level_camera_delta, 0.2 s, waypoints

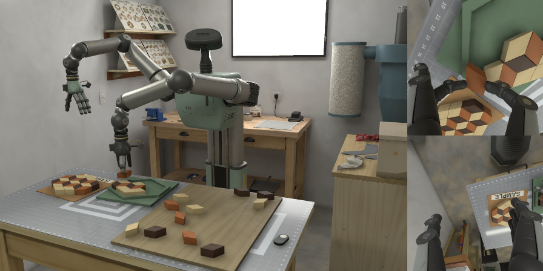R -648 297 1846, 0 100 0, 81 0 -58, 126, tips 0 -75 145, 23 74 147, 0 74 147, -23 74 147. L -368 539 1571, 0 100 0, 15 0 -99, 29, tips 0 26 129, 23 -91 139, 0 -21 131, -23 -92 138. Base. Camera 1570, -1 23 97, 100 2 0

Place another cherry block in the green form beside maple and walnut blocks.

R500500500500500500500 L501508501502501501485t500497499i500498499m500505498r500499500 B500500500
